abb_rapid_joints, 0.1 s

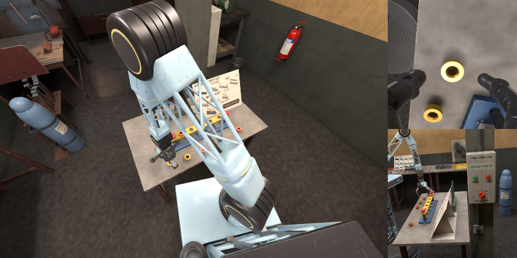R joints -38 38 -1 136 6 6 5, 401 266 63, 0 0 -100, 89 45 0, 82, tips 0 -54 176, 30 123 158, 0 51 178, -30 125 157. Torso joints 608. Camera 11 189 929, 57 -12 -82, -20 -98 0
MoveAbsJ [-38.5,38.2,-0.7,135.9,6.1,6.1,4.9], vmax, fine, tool0;
g_MoveTo 81.5;
Set_thumb [0.0,-53.7,175.5];
Set_index [30.3,123.2,158.4];
Set_middle [0.0,51.1,177.9];
Set_ring [-30.3,124.7,156.6];
Set_torso [608.2];

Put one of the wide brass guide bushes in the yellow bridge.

MoveAbsJ [-38.1,40.0,-0.5,135.5,6.1,4.6,4.7], vmax, fine, tool0;
g_MoveTo 62.7;
Set_thumb [0.0,-42.7,175.5];
Set_index [30.3,124.0,156.7];
Set_middle [0.0,40.1,177.9];
Set_ring [-30.3,124.8,156.5];
